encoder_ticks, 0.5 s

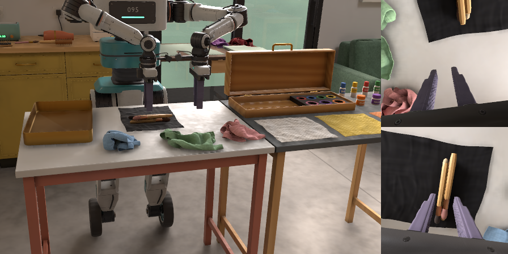R joints 100 5 -117 91 -80 64 -8, 418 17 69, 0 0 -100, 100 -1 0, 38. L joints 92 41 -105 95 90 -77 -37, 484 210 88, 0 1 -100, -100 1 0, 30. Torso joints 388. Base. Camera 2111 -300 618, -90 27 -35, 27 96 3
3186,2100,713,3082,1143,2771,1955,38,3094,2518,858,3132,3072,1172,1629,30,388,0,0,2048

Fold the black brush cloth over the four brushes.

3209,2172,709,3067,1177,2787,1856,37,3094,2518,858,3132,3072,1172,1630,30,388,0,0,2048
